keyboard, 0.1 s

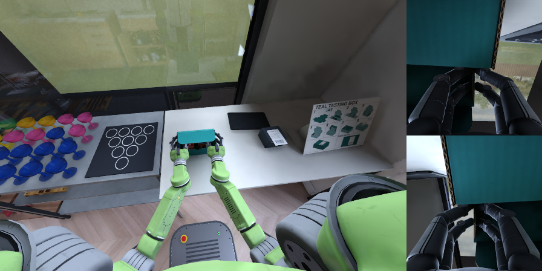R 59 614 479, -6 9 99, -100 -5 -5, 0, tips 19 -6 146, 18 8 146, -18 7 145, -18 -7 145. L -137 613 457, -16 9 98, -99 4 -16, 0, tips 19 5 146, 18 -8 146, -18 -7 146, -18 6 145. Base. Head -7 52. Camera 1482, 0 78 62, 100 0 0

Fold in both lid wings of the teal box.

R> s1 index 0 1 -1 middle 0 1 -1 ring 0 -2 0
